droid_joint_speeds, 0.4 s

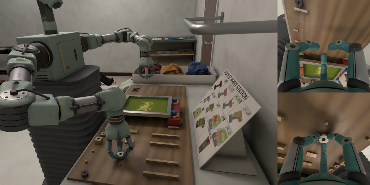R joints 72 57 -89 108 -133 96 29, 448 -312 31, 0 0 -100, -99 11 0, 21, tips 0 -19 146, 16 10 146, -15 8 146. L joints 95 56 -100 111 -121 101 66, 455 294 141, 0 0 -100, 73 68 0, 26, tips 0 21 132, 18 -10 132, -18 -10 132. Torso joints 328. Base. Camera 661 -829 521, -21 90 -39, 98 21 -6

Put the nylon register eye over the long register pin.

[0.11, 0.01, 0.01, 0.11, 0.02, 0.14, 0.03, 0.96, 0.000, 0.000, 0.000, 0.000, 0.000, 0.000, 0.000, 0.000, 0.000, 0.00, 0.00, 0.00, 0.00, 0.00, 0.00, 0.00, 0.82, 0.000, 0.000, 0.000, 0.000, 0.000, 0.000, 0.000, 0.000, 0.000, 0.000, 0.000, 0.000, 0.000]
